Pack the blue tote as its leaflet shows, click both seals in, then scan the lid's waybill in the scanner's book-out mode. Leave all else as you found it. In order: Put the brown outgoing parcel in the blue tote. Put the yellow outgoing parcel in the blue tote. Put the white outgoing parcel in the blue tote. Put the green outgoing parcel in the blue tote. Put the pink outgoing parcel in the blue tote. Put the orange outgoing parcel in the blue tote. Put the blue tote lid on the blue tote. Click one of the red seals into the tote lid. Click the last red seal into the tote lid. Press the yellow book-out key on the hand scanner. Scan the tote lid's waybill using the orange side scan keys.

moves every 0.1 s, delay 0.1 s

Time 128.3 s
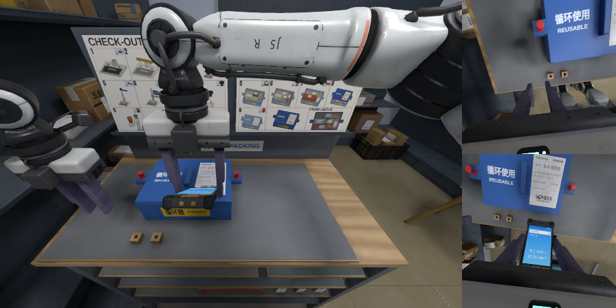C538 R485575302500600492600500500076e560511292 L419593304500600500600500500034e369540251 E500538

R533511514505500500500
R542515518507500500500
R547517520508500500500
R548517521508500500500
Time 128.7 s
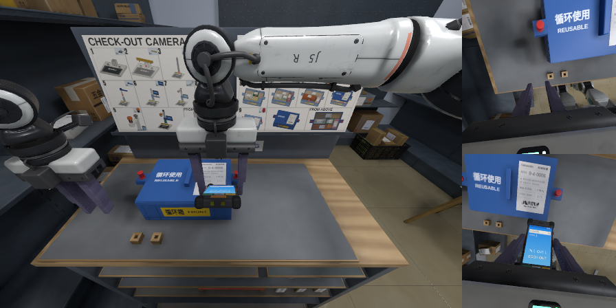C538 R501581309500600502600500500076e577513291 L419593304500600500600500500034e369540250 E500538

R549518521508500499500e543505489
R549517521508500499500
R548516521508500500500
R548517520508500500500
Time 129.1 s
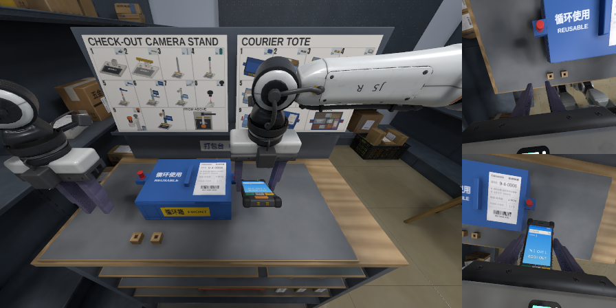C538 R523589319500599515600500500076e597517286 L419593304500600500600500500034e369540251 E500538

R548517520508501499500
R548517521508501499500
R548517521509500499500e535514476
R548516520509500500500e532514474
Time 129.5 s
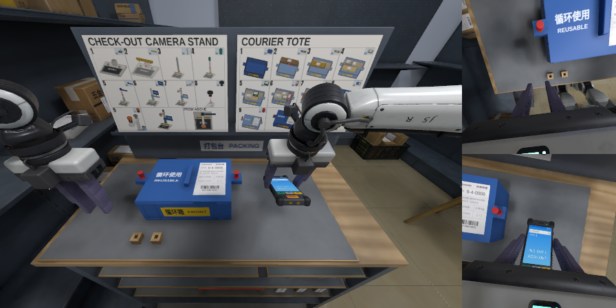C538 R544597328500596527600500500076e614524276 L419593304500600500600500500034e369540250 E500538

R548516520508500500500e530515473
R548517520508500500500
R548517521509501499500
R549516521509501499500
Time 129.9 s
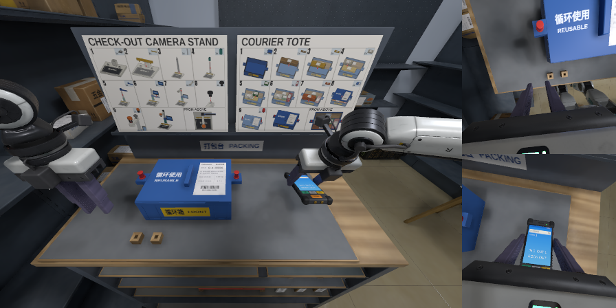C538 R566605337500592540600500500076e626532264 L419593304500600500600500500034e369540250 E500538

R548516520508500500500
R548516520508500500500
R548515521509500500500e512511477
R548515521509500500500e509510481
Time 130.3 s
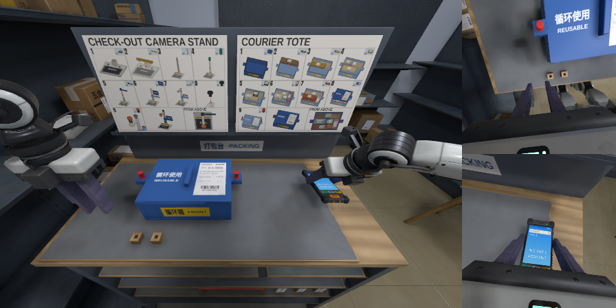C538 R587613346500586551600500500076e633539253 L419593304500600500600500500034e369540250 E500538

R548515520509501500500e507510484
R546517519508501500500e505510489
R536518516507500500500e501507497
R523518510505500499500
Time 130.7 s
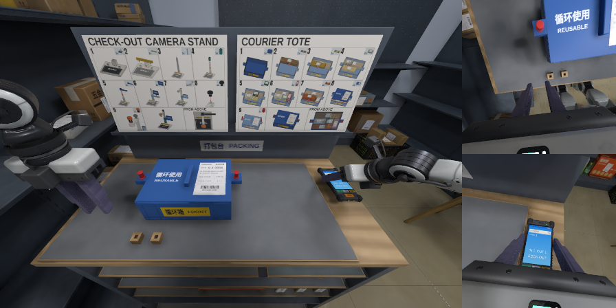C538 R608621355500579562600500500076e635543248 L419593304500600500600500500034e369540251 E500538

R510514505
R502511502
R499508501
R499508500500500501524
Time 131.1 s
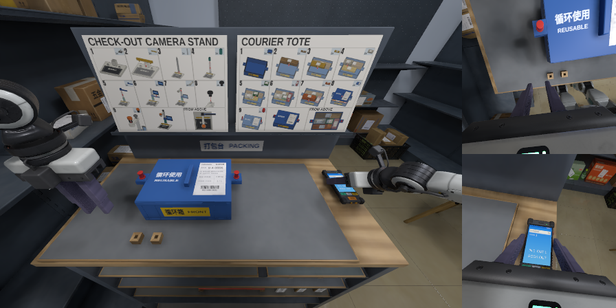C538 R612627357501577564600499500076e634544249 L419593304500600500600500500034e369540251 E500538

R500504500
hold
hold
hold
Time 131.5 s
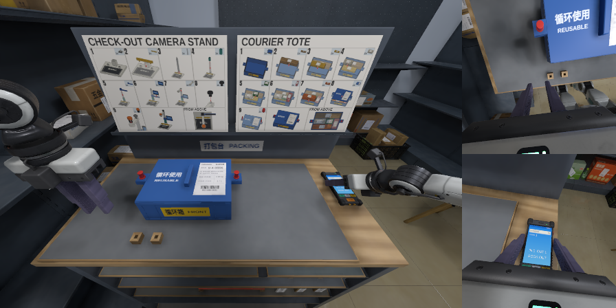C538 R612629357500577564600500500079e634544249 L419593304500600500600500500034e369540251 E500538

hold
hold
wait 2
R499490497
R499480495
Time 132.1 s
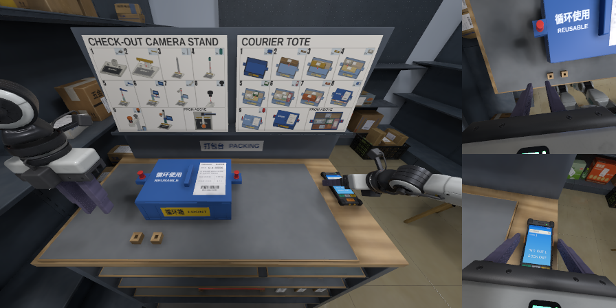C538 R612628357500577564600500500100e635544248 L419593304500600500600500500034e369540251 E500538

R500474494
R500473493
R500469491
R500465488
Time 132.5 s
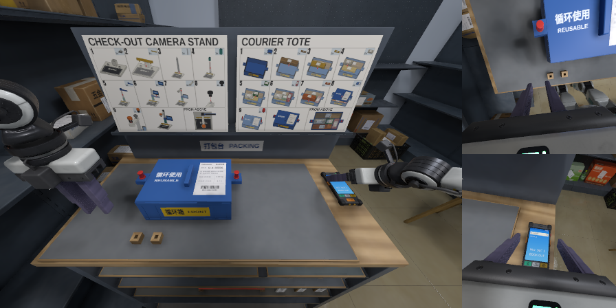C538 R612616354500577564600500500100e637543241 L419593304500600500600500500034e369540251 E500538

R500462485
R500461485
R499468488
R499477491
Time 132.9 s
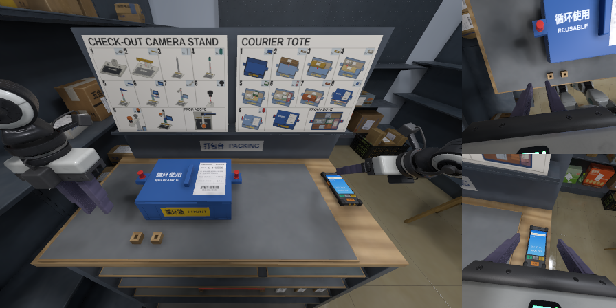C538 R612600347500576565600500500100e639543233 L419593304500600500600500500034e369540251 E500538

R500488496
hold
hold
R500500500
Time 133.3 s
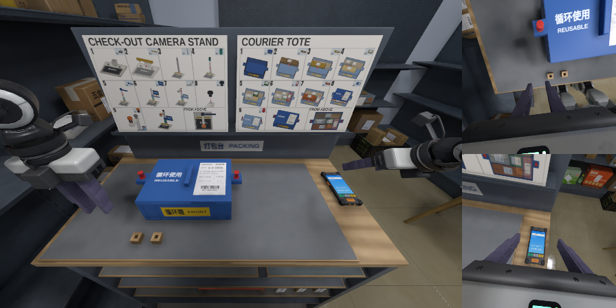C538 R612595346500577564600500500100e639543232 L419593304500600500600500500034e369540251 E500538

hold
hold
hold
hold
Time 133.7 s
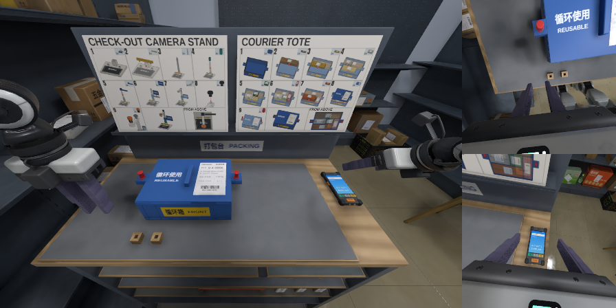C538 R612595346500577564600500500100e639543232 L419593304500600500600500500034e369540251 E500538

hold
hold
hold
hold
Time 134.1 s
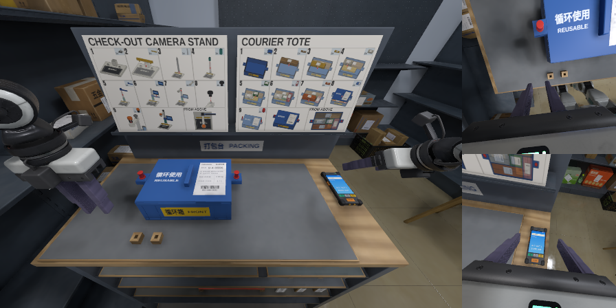C538 R612595346500577564600500500100e639543232 L419593304500600500600500500034e369540251 E500538

done
